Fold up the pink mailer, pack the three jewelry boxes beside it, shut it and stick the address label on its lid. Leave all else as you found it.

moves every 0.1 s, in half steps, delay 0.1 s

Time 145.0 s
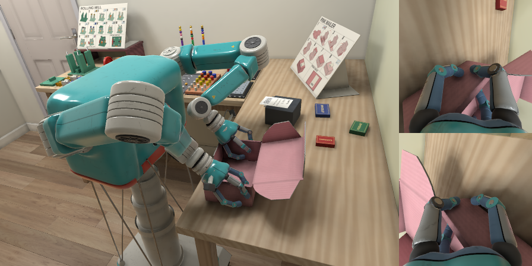C532 R513649392569568476456566560031t500478623i522500623m500523623r478500623e467560355 L525647443572568483569435532022t500516619i510500616m500481619r489500617e538580492

L499508502t500494498i496500499m500510497r506500498e491494481
L501516502504500495500t500497500i501500502m500505500r501500501
L501522502t500499500i504500503m500502501r498500502
Rm500498500 L502528501t500501500i506500503m500499501r496500502
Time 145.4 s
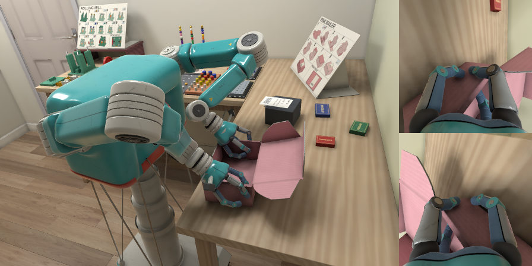C532 R513649392570568476456566560031t500478623i522500623m500523623r478500623e467560355 L525647443573566483568433531023t500517621i511500617m500480620r489500618e538579491

L502532501t500502500i507500503m500497501r495500502
L502534501t500502501i507500502m500498502r494500502
L501536502t500504501i506500502m500497502r492500502
L502538501i505500502m500496503
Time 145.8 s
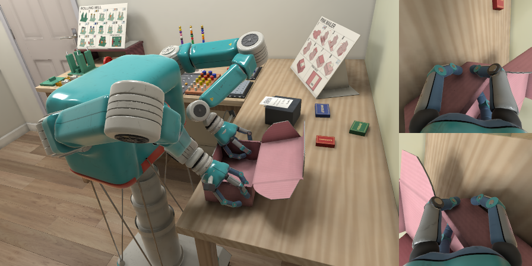C532 R513649392570568476456566560031t500478623i522500623m500523623r478500623e467560355 L525648443571568483569434530026t500520621i517500621m500481620r484500621e538579492

Rm500498499 Lt500503501r495500501
Li503500501m500495502r497500501
R503500497500500500500t500501500 L503500497500500500500
hold
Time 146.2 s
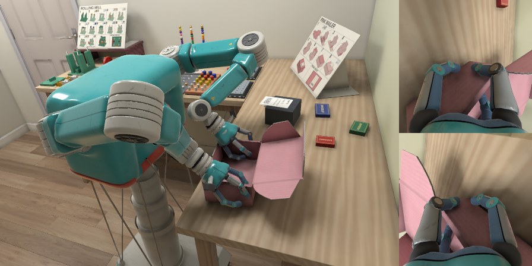C532 R512650392568569477455565561031t500478623i522500623m500522623r478500623e466559355 L525649443568572484573437528033t500524623i522500623m500477622r478500622e539579495

hold
hold
hold
Lr499500500
